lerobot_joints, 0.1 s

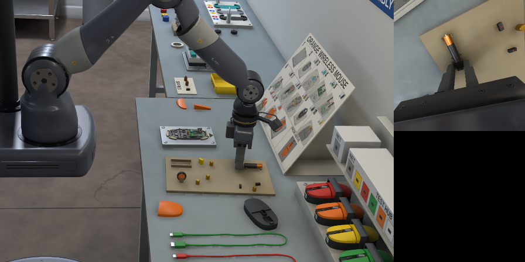R joints 6 54 78 0 48 6, 562 -50 823, -1 0 -100, -19 -98 0, 21. Torso joints 503. Base. Camera 176 -1511 1697, 16 87 -46, 99 -14 8
{"j1.pos": 5.6, "j2.pos": 54.0, "j3.pos": 78.4, "j4.pos": -0.2, "j5.pos": 47.9, "j6.pos": 5.5, "grip.pos": 19, "t1.pos": 502.7, "forward.pos": 0.0, "left.pos": 0.0, "turn_left.pos": 0.0}

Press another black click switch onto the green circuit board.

{"j1.pos": 5.6, "j2.pos": 54.0, "j3.pos": 78.4, "j4.pos": -0.1, "j5.pos": 47.9, "j6.pos": 5.5, "grip.pos": 19, "t1.pos": 502.7, "forward.pos": -0.1, "left.pos": 0.0, "turn_left.pos": 0.0}
